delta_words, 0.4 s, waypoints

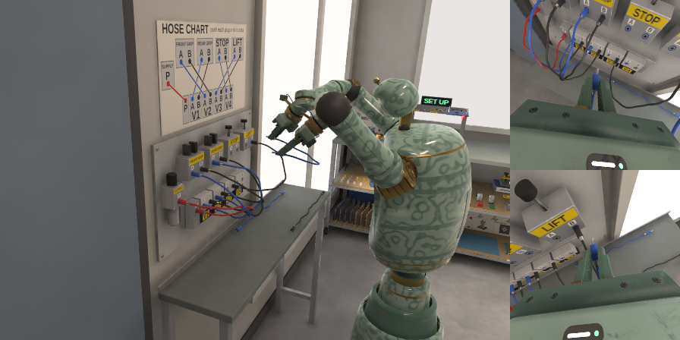R 86 405 1608, -51 76 40, 64 3 77, 12. L 108 401 1377, -73 68 3, 12 9 99, 12. Base. Camera 773, 1 32 95, 100 -3 0

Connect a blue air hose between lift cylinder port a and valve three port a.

R left 53 down 23 near 41 ccw 13 tipright 1 close 12 L left 51 down 28 away 9 tipaway 3 cw 14 tipright 7 close 12 B500500500
